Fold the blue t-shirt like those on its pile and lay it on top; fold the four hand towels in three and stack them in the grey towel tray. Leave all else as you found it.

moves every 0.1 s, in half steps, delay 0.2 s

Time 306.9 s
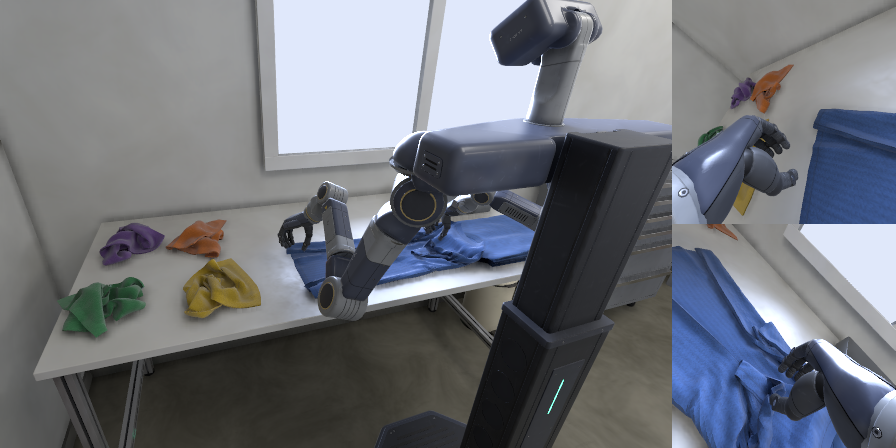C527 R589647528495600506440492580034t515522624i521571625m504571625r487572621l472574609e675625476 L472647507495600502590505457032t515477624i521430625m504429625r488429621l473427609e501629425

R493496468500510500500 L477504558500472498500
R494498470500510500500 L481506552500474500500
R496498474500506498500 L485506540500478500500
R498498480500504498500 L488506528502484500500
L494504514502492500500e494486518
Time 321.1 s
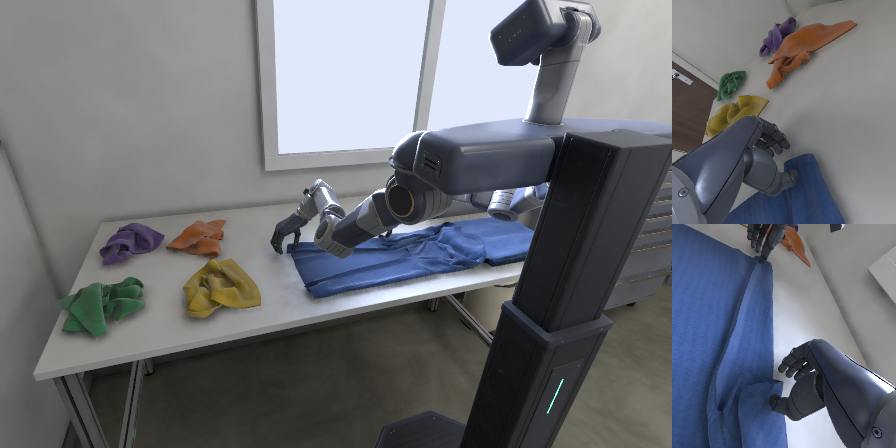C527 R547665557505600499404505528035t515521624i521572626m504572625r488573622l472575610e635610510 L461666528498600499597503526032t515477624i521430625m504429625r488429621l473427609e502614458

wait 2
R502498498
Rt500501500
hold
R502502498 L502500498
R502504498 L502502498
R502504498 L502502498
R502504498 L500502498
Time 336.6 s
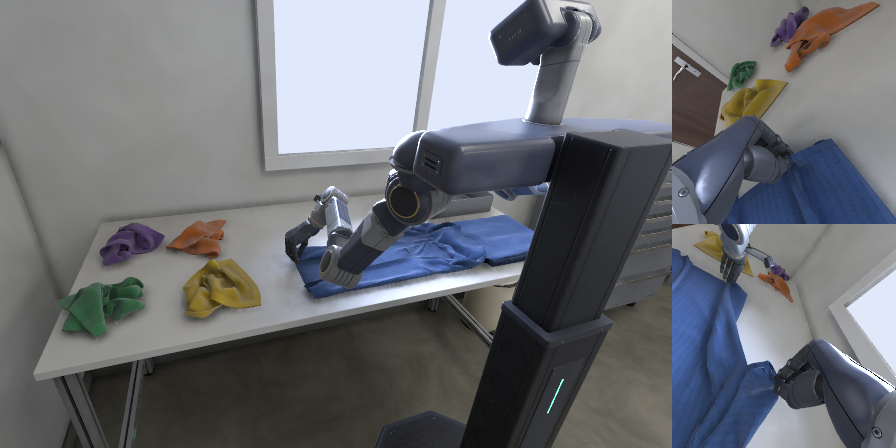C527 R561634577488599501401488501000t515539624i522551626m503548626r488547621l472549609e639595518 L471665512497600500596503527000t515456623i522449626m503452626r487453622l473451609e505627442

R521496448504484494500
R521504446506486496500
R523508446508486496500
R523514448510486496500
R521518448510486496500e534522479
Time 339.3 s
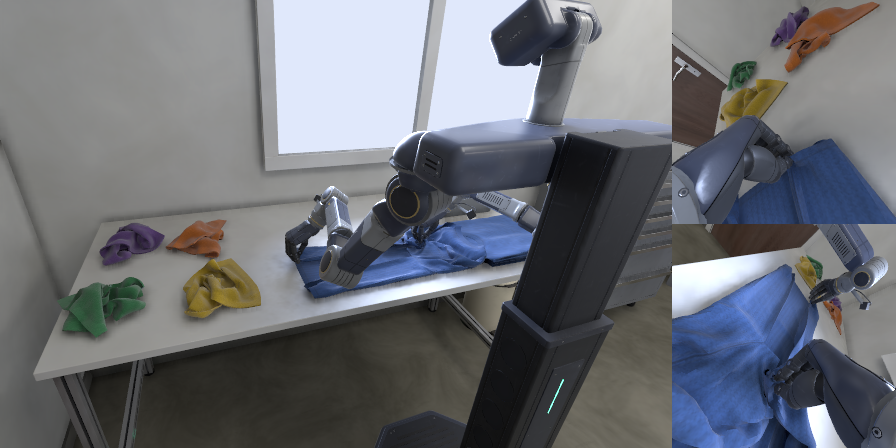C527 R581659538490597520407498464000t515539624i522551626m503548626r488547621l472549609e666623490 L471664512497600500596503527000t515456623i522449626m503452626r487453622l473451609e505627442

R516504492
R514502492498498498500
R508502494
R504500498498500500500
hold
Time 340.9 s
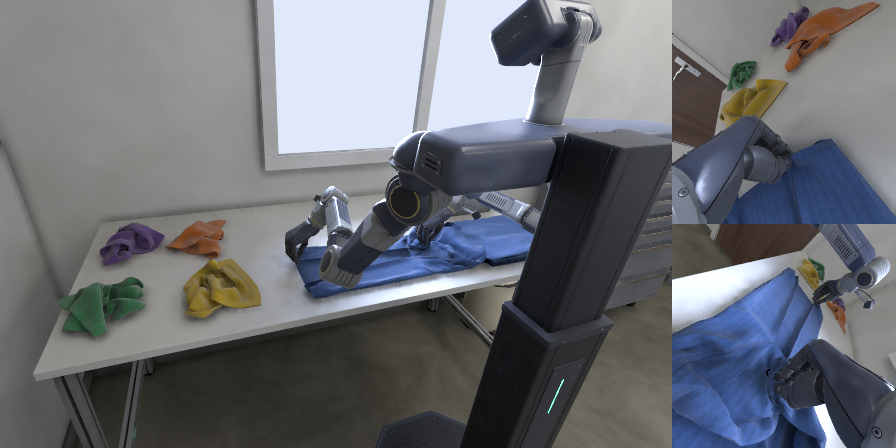C527 R585660537491598517407498464000t515541623i522553626m504552626r487552622l471554610e667623488 L471664512497600500596503527000t514455622i520447626m503450625r487448622l471446610e505627442

Rt500479502i499518499m500515499r501509499 Lt501524502i500482499m501485499l501490499
Rt500491501i500508500m500505499r501504499l501506499 Lt500510500i500492499m501495499r501495500l501495499
Rt500498500i500501500 Lt500501500
Rt500501500 Li500501500
Rm500499500
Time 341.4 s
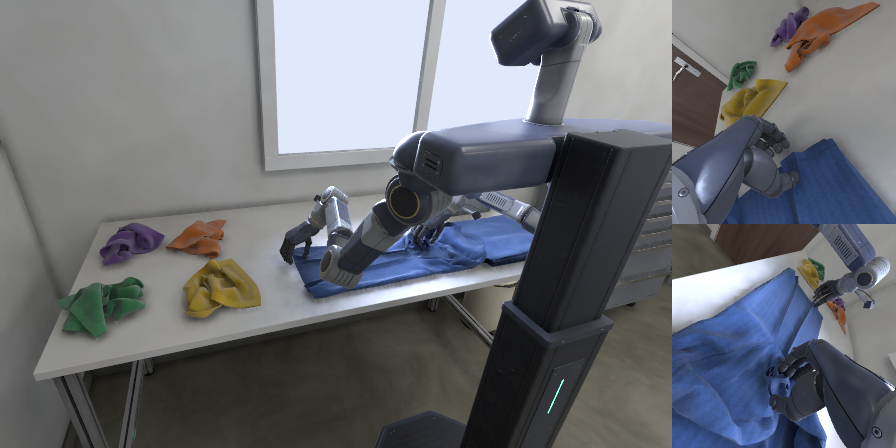C527 R585660537491598517407498464036t515521625i521573625m504572626r487571622l472574609e667623488 L471664512497600499596503527036t515479624i521428625m504428626r487428622l472427609e505626442

hold
L498496496
L496494496
R500494498 L494490494
R500490498 L492486494
L492490496
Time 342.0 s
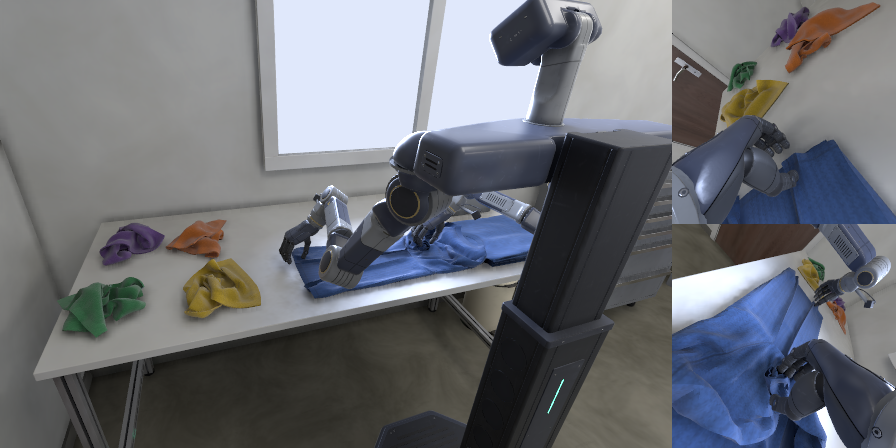C527 R585660537491598517407498464034t515522625i521572625m504571626r487572622l472574609e667623488 L470663511497600499596503527035t515478624i521428625m504428626r488428622l472426609e505626441

hold
R502498498 L500498498
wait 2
R500488500498502498500 L496486496500508500500
R500476500494504498500 L492474494498516500500e484496490
R498466502490506496500 L488464494498522500500
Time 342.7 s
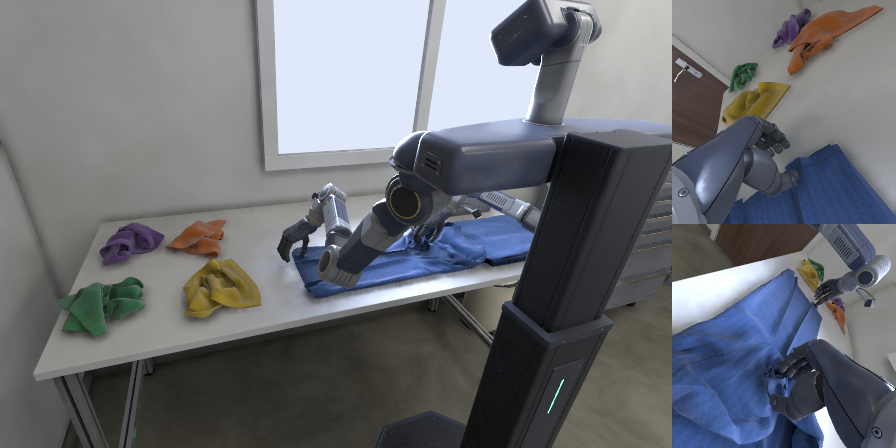C527 R585659536491598517407498464034t515522625i521572625m504571626r487572622l472574609e667622489 L469662511497600499597503526035t515478624i521428625m504428626r488428622l472426609e504626441

R498464504488506496500 L486458494500528500500
R498468508490508496500 L492462496500534500500
R498474508492506498500 L498470500500536500500
R496478512494506498500 L502476502500536500500
R496480512496506498500 L504478502500538500500
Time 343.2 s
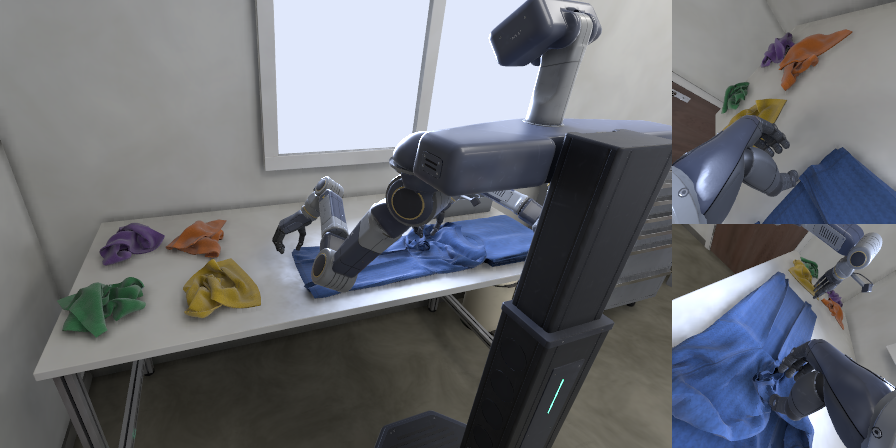C527 R584650538495600509405498470034t515522625i521572625m504571626r487572622l472574609e666618496 L466652510497600499600503500035t515478624i521429625m504428626r488428622l472426609e501626435

R494482516496506498500 L504480504500538500500
R494484518494504498500 L504482506500536500500
R494488520496504500500 L504484506500536500500e490496480
R492490520496506500500 L504486506502536500500e488496480
R492490522496506498500 L502488506502536500500
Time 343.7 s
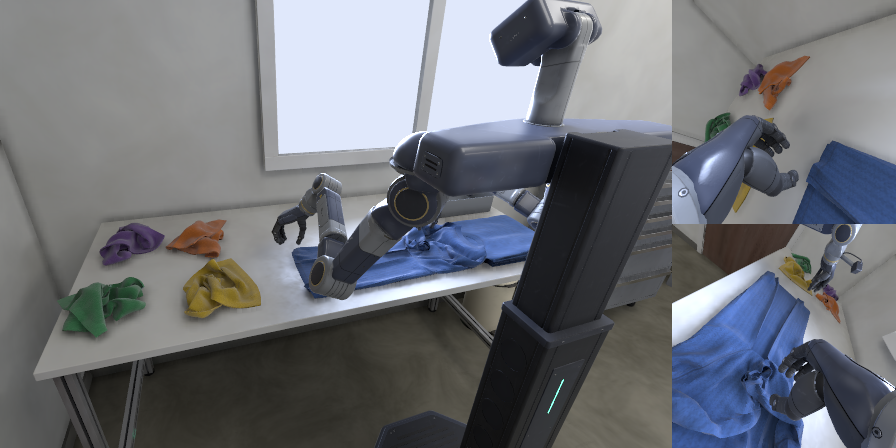C527 R583646542497600503403498475034t515522625i521572625m504571626r487572622l472574609e663614501 L467647512497600500594503465035t515478624i521429625m504428626r488428622l472426609e499627429

R492492520496504498500 L504490506500538500500
R494492520498506500500 L504492506500538500500
R494494520498506500500 L504494508500536500500
R494494522500506500500e492484516 L504494508500536500500
R492494522502506500500e492484514 L504496510500536500500
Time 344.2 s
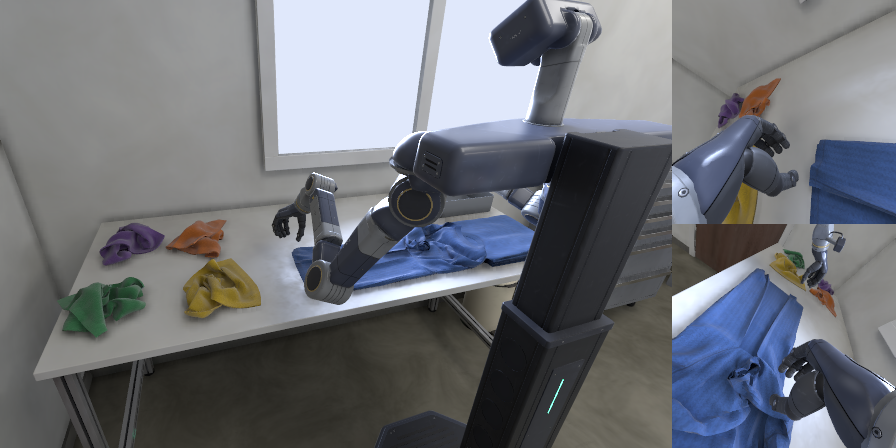C527 R581644548498600500402498480034t515522625i521572625m504571626r487572622l472574609e660610506 L468645514497600501576503435035t515478624i521429625m504428626r488428622l472426609e497627425

R494496522500506500500e488488512 L504496510500536500500
R494496524500506500500e486488512 L504496510500536498500
R494498524500506500500e486488512 L506496510502534498500
R494498522502506500500 L506496512502532500500
R494498516502504500500 L504498508500526500500
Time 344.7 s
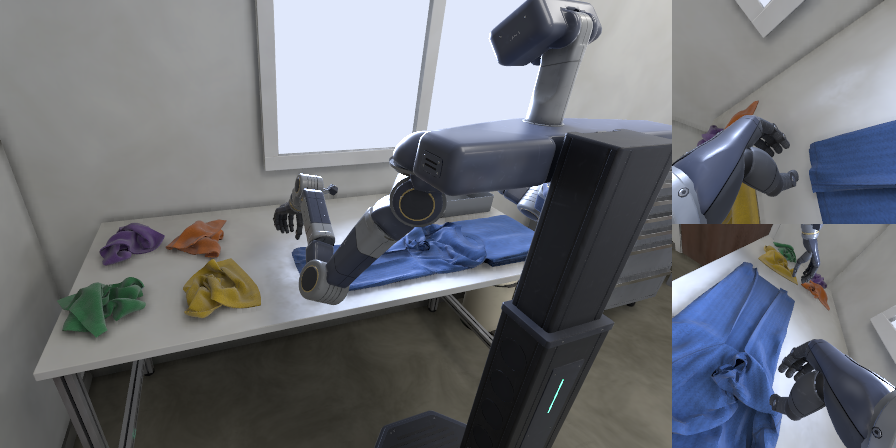C527 R579643555499600500401499486034t515522625i521572625m504571626r487572622l472574609e657607509 L469644518498600502549503413035t515478624i521429625m504428626r488428622l472426609e494624423

R498498512 L502498506500518500500
R500498506500502502500
hold
hold
R498500492500506498500
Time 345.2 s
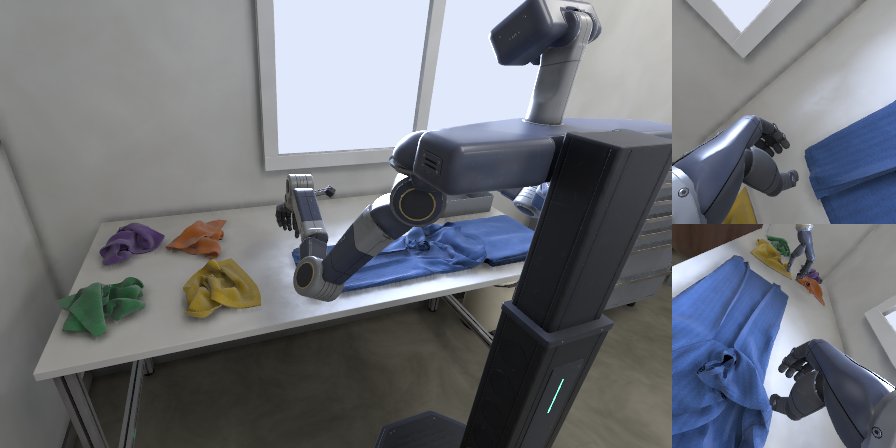C527 R577642559498600500401498489034t515522625i521572625m504571626r487572622l472574609e656606510 L469644520499600502533503406035t515478624i521429625m504428626r488428622l472426609e492623423

R494502488500512496500
R492502482498518492500
R492502478498524492500
R490504476498530492500
R488508476498532490500
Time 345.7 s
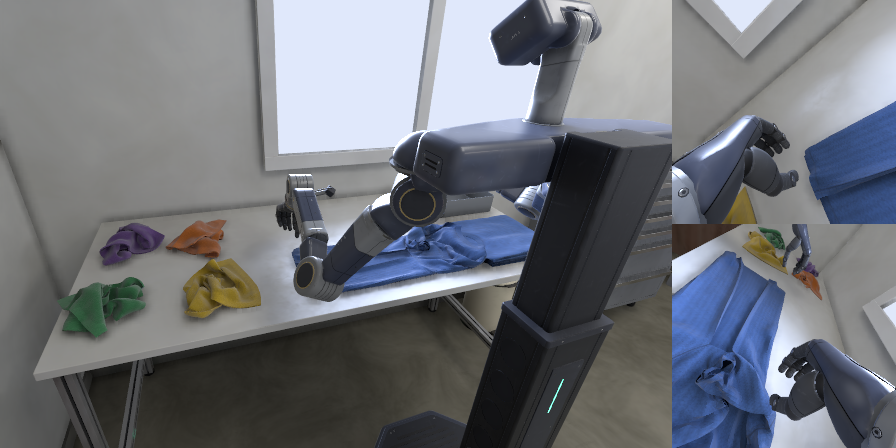C527 R576643556502600499400502499034t515522625i521572625m504571626r487572622l472574609e657607509 L469644520499600503533503406035t515478624i521429625m504428626r488428622l472426609e492623423

R488510476498530488500e500502500
R490510476498530490500
R494512476498532490500
R494514476498532490500
R494514476498530490500
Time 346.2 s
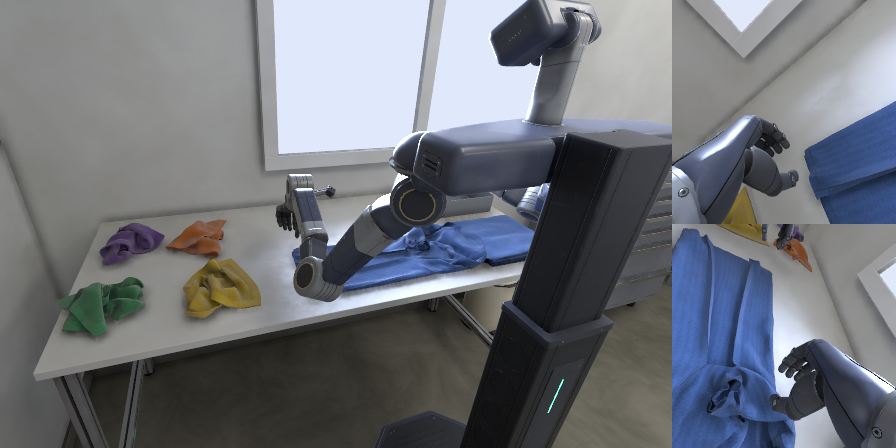C527 R573646550511599495405512529034t515522625i521572625m504571626r487572622l472574609e657610507 L469644520499600503533503406035t515478624i521429625m504428626r488428622l472426609e492623423

R496512478496530490500
R500516480496532490500
R500518480496532492500
R500520480494532494500
R502522480494532494500e490506496
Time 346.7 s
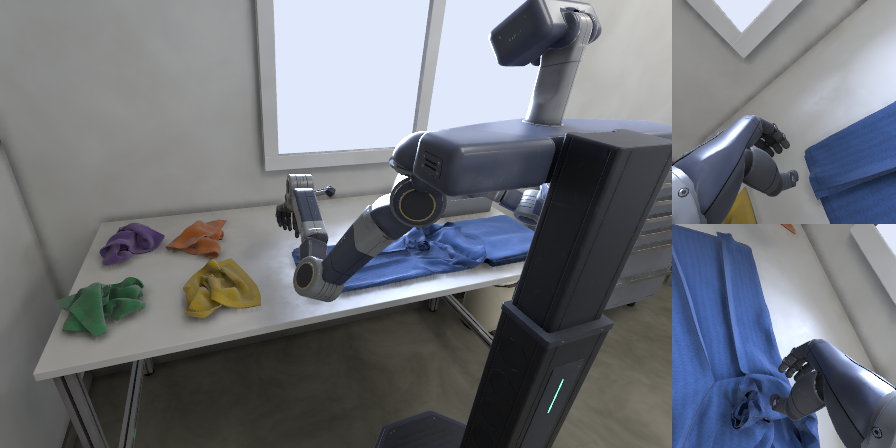C527 R572650544518598488419522555034t515522625i521572625m504571626r487572622l472574609e654612506 L469644520499600503533503406035t515478624i521429625m504428626r488428622l472426609e492623423

R502524480494532494500
R504526482496530494500
R508532480496522496500
R512534478498514498500
R518522476
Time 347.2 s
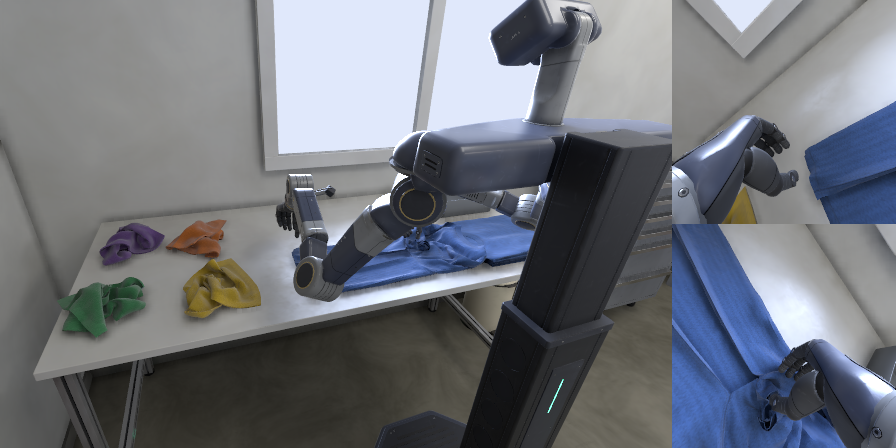C527 R572657539518596478440529574034t515522625i521572625m504571626r487572622l472574609e652616503 L469644520499600503533503406035t515478624i521429625m504428626r488428622l472426609e492623423

R522510474
R525502468
R527500464e524512480
R529500462
R531500461
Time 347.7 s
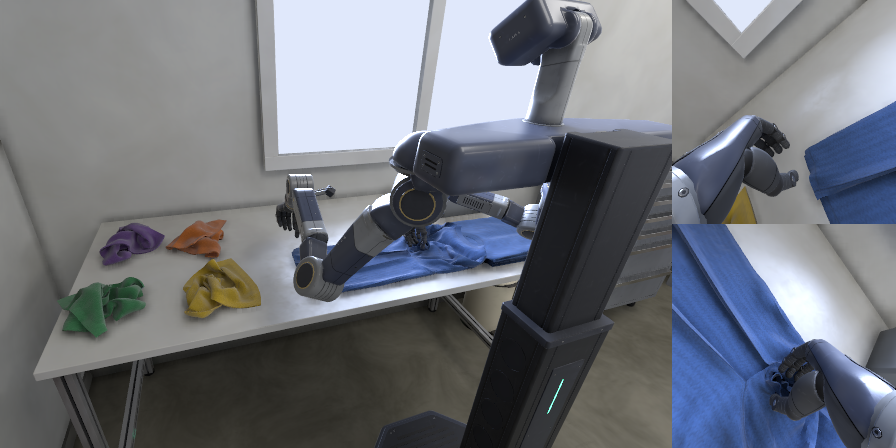C527 R578661532517596476443529577034t515522625i521572625m504571626r487572622l472574609e657621497 L469644520499600503533503406035t515478624i521429625m504428626r488428622l472426609e492623423

R531498461
R531498461
R533500461
R533500463i500499500
R527498466e522506472
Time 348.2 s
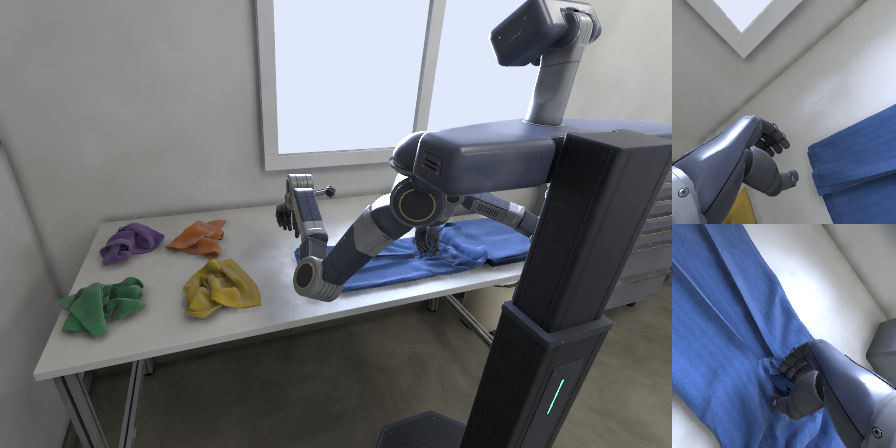C527 R586661522517596477443529577034t515522625i521572625m504571626r487572622l472574609e664626486 L469644520499600503533503406035t515478624i521429625m504428626r488428622l472426609e492623423

R522494470502500500500e520502476
R518482474506500504500e520504472
R514468476510500510500e522504470
R510458480514500510500
R506452486514500510500
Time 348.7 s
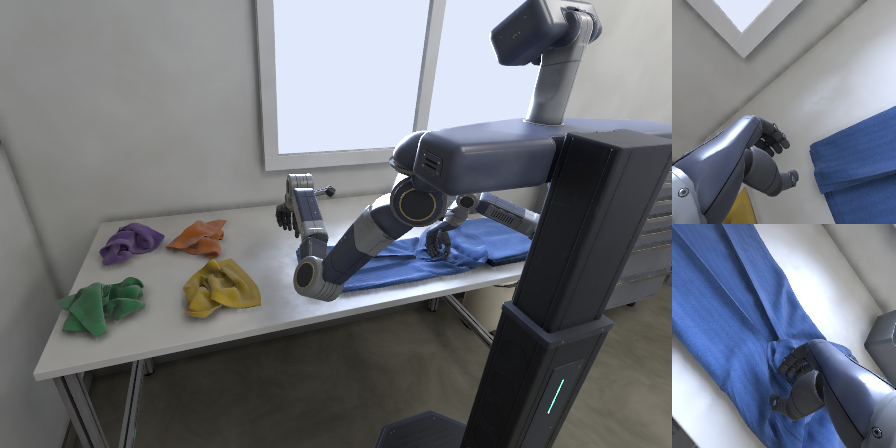C527 R592659514515597480442525578034t515522625i521571625m504571626r487572622l472574609e671627477 L469644520499600503533503406035t515478624i521429625m504428626r488428622l472426609e492623423

R500456492512496510500
R494464496510494508500
R482470496510492508500
R472472498508492508500
R466474499508492508500
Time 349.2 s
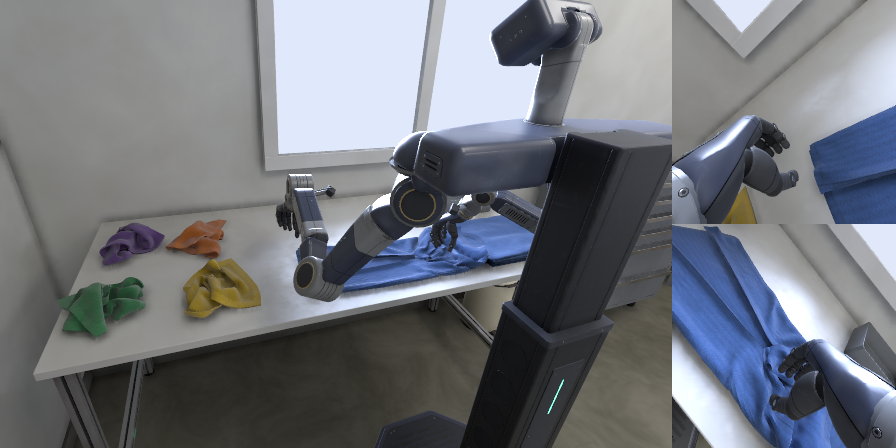C527 R591648512506599492438510578034t515522625i521571625m504571626r487572622l472574609e673627476 L469644520499600503533503406035t515478624i521429625m504428626r488428622l472426609e492623423

R462478501508494506500
R466482503506496504500
R476488502504496504500
R488494500
hold
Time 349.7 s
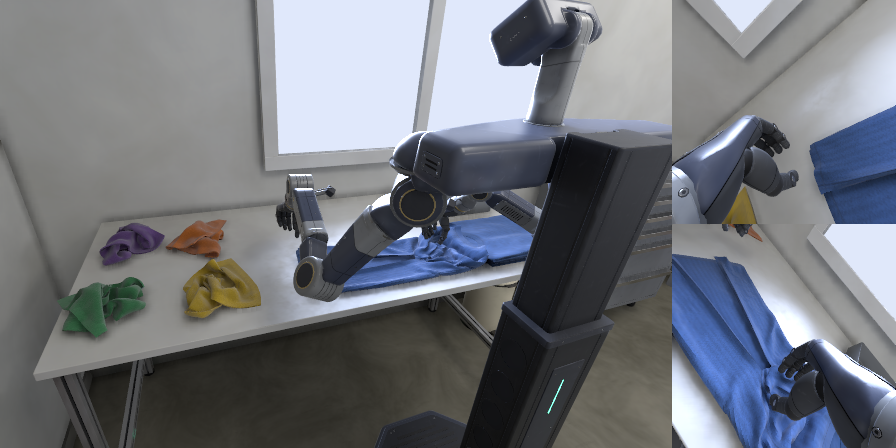C527 R582642512501600499433502574034t515522625i521571625m504571626r487572622l472574609e667627482 L469644520499600503533503406035t515478624i521429625m504428626r488428622l472426609e492623423

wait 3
R502500500
hold
R502500500
hold
hold
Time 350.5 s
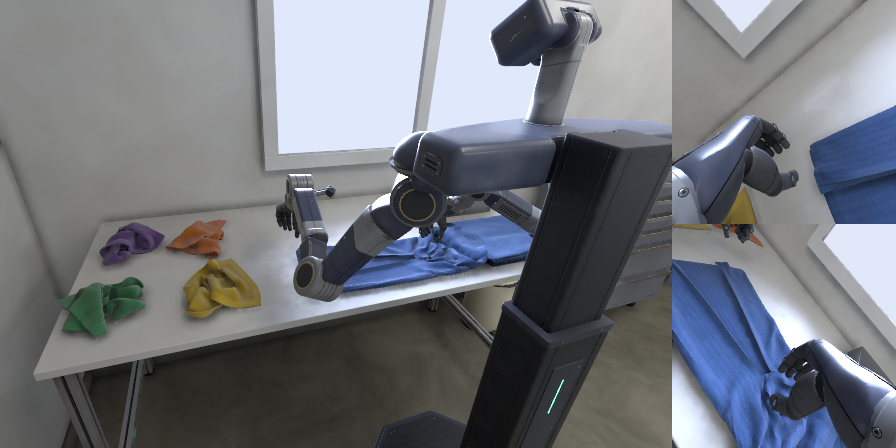C527 R581642513500600499433501574034t515522625i521571625m504571626r487572622l472574609e667627482 L469644520499600503533503406035t515478624i521429625m504428626r488428622l472426609e492623423

R504498506502492500500
R508496516502484502500
R512494528502478502500
R515494534500470502500
R515496540500466502500
R513496544502464502500e530464526
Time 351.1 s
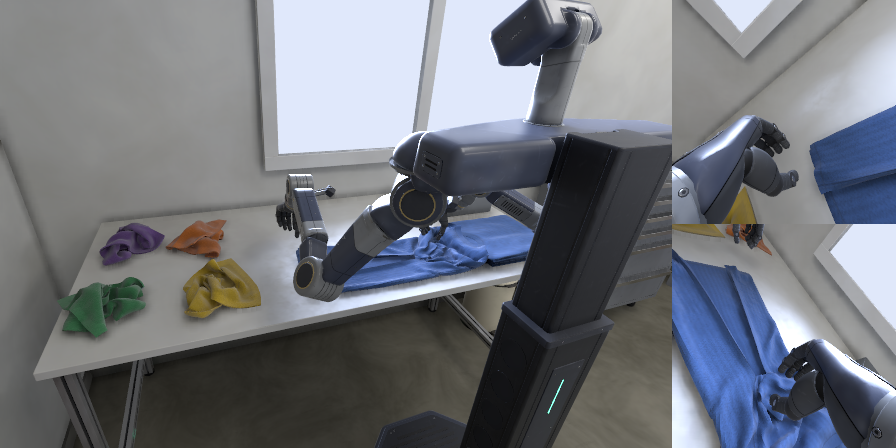C527 R583641518500600500421500561034t515522625i521571625m504571626r487572622l472574609e672623484 L469644520499600503533503406035t515478624i521429625m504428626r488428622l472426609e492623423

R513498544502462502500
R511498544502462502500
R509500544500464502500
R507502544500464502500
R507506544500462502500
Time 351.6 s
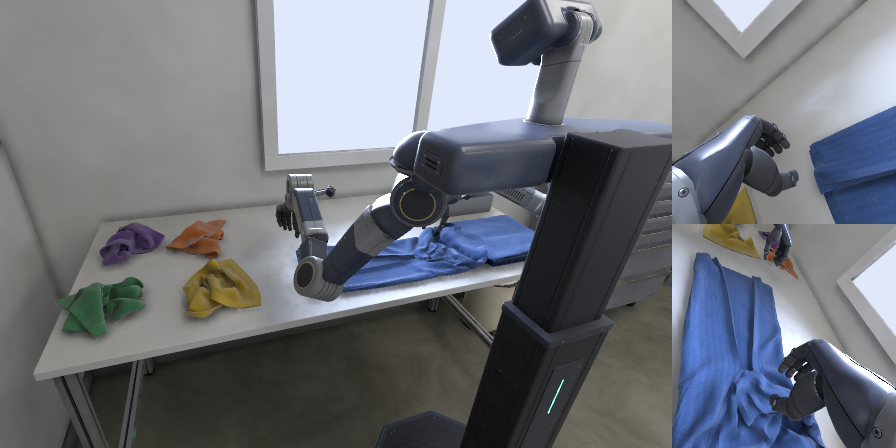C527 R585640531498600500405498531034t515522625i521571625m504571626r487572622l472574609e677614491 L469644520499600503533503406035t515478624i521429625m504428626r488428622l472426609e492623423

R505508544502462500500
R505510542502464500500
R503510538500468500500
R502510530500474500500
R500508520502482500500
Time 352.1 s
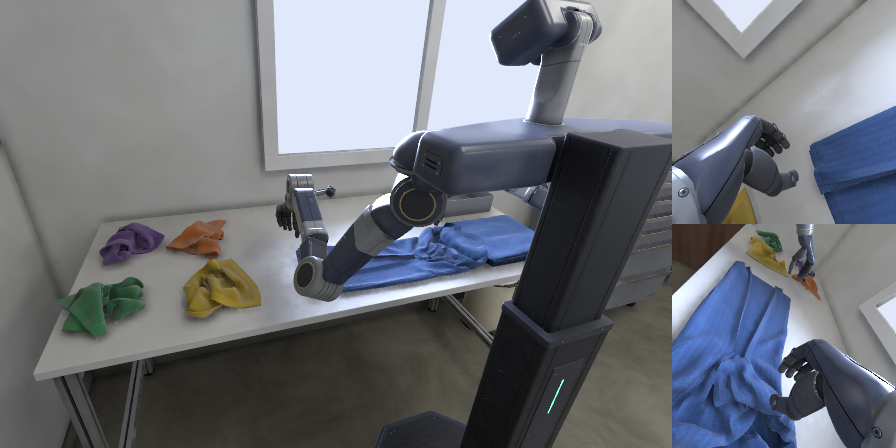C527 R586643543498600500400498497034t515522625i521571625m504571626r487572622l472574609e673608501 L469644520499600503533503406035t515478624i521429625m504428626r488428622l472426609e492623423

R500502510502490500500
hold
hold
hold
hold
hold
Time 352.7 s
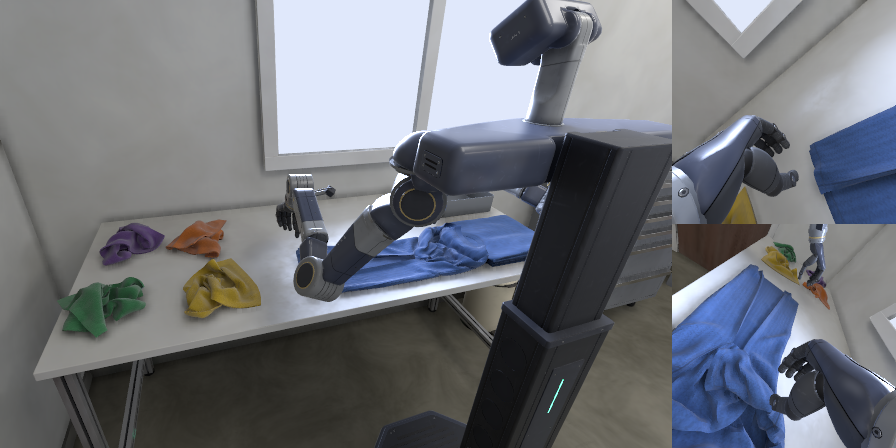C527 R586644546498600500401498488034t515522625i521571625m504571626r487572622l472574609e670607504 L469644520499600503533503406035t515478624i521429625m504428626r488428622l472426609e492623423

hold
R500500496
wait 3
R502498494500508500500t500498500i500502500m500502500r500502500l500502500
R504498490500516500500
R508500486500524500500i500502500e518508482
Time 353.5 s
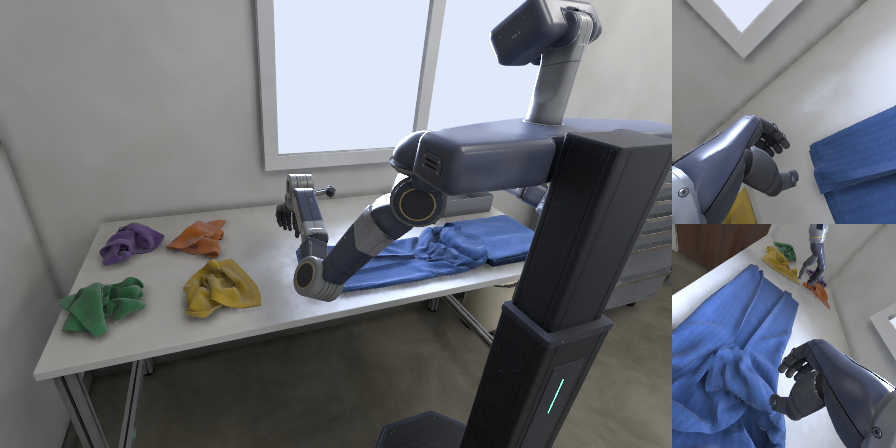C527 R586644546498600500400498490035t515522625i521571625m504572626r487572622l472575609e671607503 L469644520499600503533503406035t515478624i521429625m504428626r488428622l472426609e492623423

R508502482500528500500e522510478
R508504480500534500500
R508504478500536500500
R508504478500536498500
R508508476498536498500
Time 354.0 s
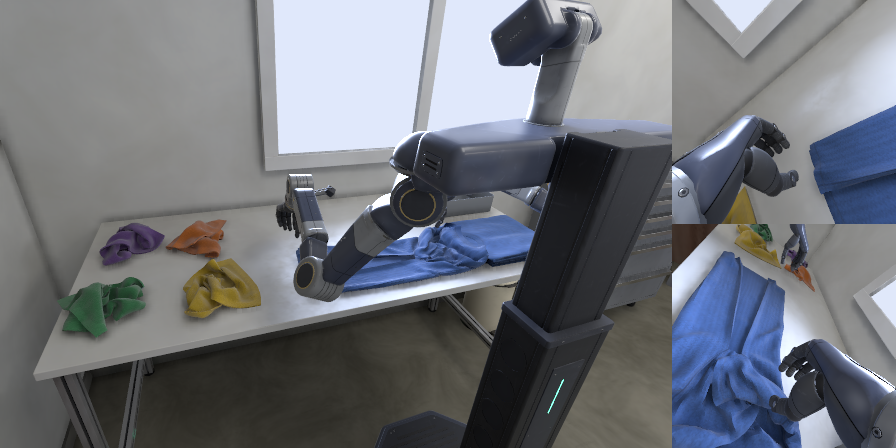C527 R588645541498600501402498519038t515520624i521573625m504573626r487574622l472576609e676611495 L469644520499600503533503406035t515478624i521429625m504428626r488428622l472426609e492623423

R508510478498538500500
R508510478500538500500
R508510476500536498500
R508510476500536498500e495524468
R508512474500538500500e493526464
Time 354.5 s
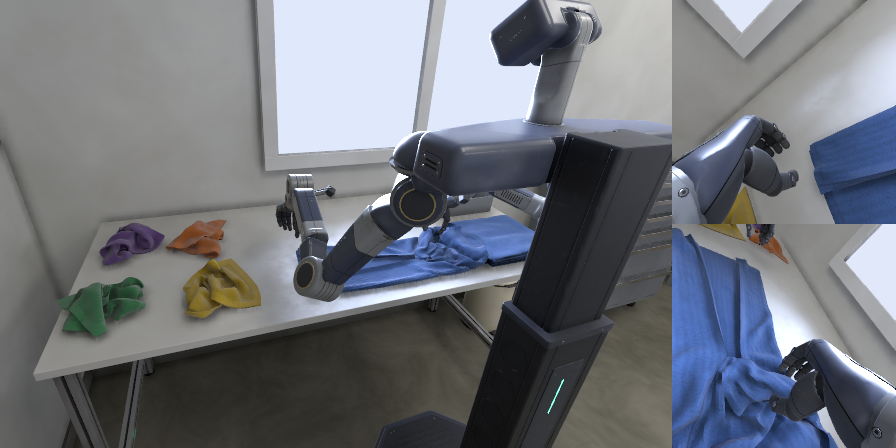C527 R590648535499600500414499552038t515520624i521573625m504573626r487574622l472576609e677619485 L469644520499600503533503406035t515478624i521429625m504428626r488428622l472426609e492623423

R510516472500538500500
R510518474500536500500
R508520476500536498500
R504522484500534498500
R502526490500528500500
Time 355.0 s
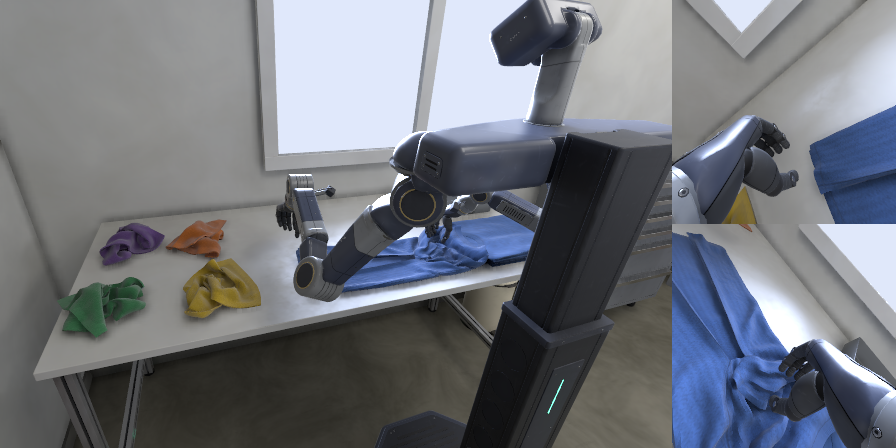C527 R592652529500600500438499578038t515520624i521573625m504573626r487574622l472576609e674628473 L469644520499600503533503406035t515478624i521429625m504428626r488428622l472426609e492623423

R504532496500516500500
R502536498
R502532498
R502524498
R502512498
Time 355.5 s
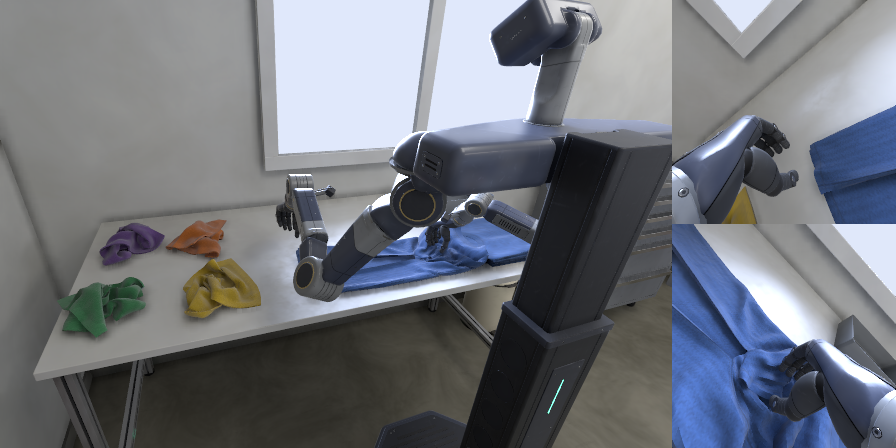C527 R592661528500600500449500586038t515520624i521573625m504573626r487574622l472576609e671631466 L469644520499600503533503406035t515478624i521429625m504428626r488428622l472426609e492623423

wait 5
R502500500
hold
hold
hold
R502502498t500506500i500495500m500494500r500494500l500494500
R502504498
